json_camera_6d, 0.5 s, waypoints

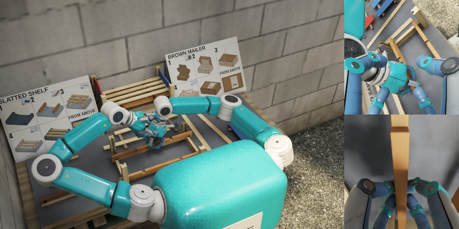R -85 138 1672, -22 80 55, -36 46 -82, 14, tips 0 -14 122, 13 0 123, 0 13 122, -14 0 123. L -78 52 1496, 62 27 74, 50 59 -63, 53, tips 0 33 123, 34 0 123, 0 -33 123, -33 0 123. Base. Camera 1293, -2 -75 -66
{"right": {"position": [-0.085, 0.138, 1.672], "rotation": [0.907, 0.379, -0.184, -0.356, 0.457, -0.815], "gripper": 0.014, "thumb": [0.000, -0.014, 0.122], "index": [0.013, 0.000, 0.123], "middle": [0.000, 0.013, 0.122], "ring": [-0.014, 0.000, 0.123]}, "left": {"position": [-0.078, 0.052, 1.496], "rotation": [0.607, -0.761, -0.231, 0.502, 0.592, -0.630], "gripper": 0.053, "thumb": [0.000, 0.033, 0.123], "index": [0.034, 0.000, 0.123], "middle": [0.000, -0.033, 0.123], "ring": [-0.033, 0.000, 0.123]}, "base": [0.000, 0.000, 0.000]}

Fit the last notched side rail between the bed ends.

{"right": {"position": [-0.085, 0.138, 1.672], "rotation": [0.907, 0.379, -0.183, -0.356, 0.457, -0.815], "gripper": 0.001, "thumb": [0.000, 0.005, 0.109], "index": [-0.015, 0.001, 0.104], "middle": [-0.001, -0.016, 0.100], "ring": [0.015, 0.000, 0.102]}, "left": {"position": [-0.067, 0.074, 1.498], "rotation": [0.682, -0.509, -0.525, 0.160, 0.804, -0.572], "gripper": 0.054, "thumb": [0.000, 0.033, 0.123], "index": [0.034, 0.000, 0.123], "middle": [0.000, -0.034, 0.123], "ring": [-0.033, 0.000, 0.123]}, "base": [0.000, 0.000, 0.000]}
